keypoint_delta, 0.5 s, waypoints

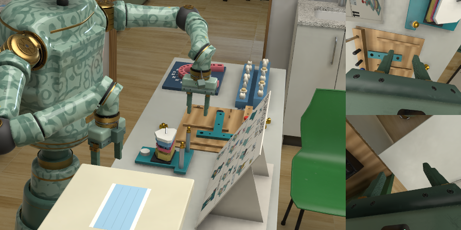R -145 824 1381, 1 100 0, 51 0 86, 90. L 121 834 1757, 0 100 -1, -97 0 24, 46. Base. Camera 974, 2 44 90, 100 -4 0

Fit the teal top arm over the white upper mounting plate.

R500500500500500500500500500 L588564583502500504502499502 B500500500
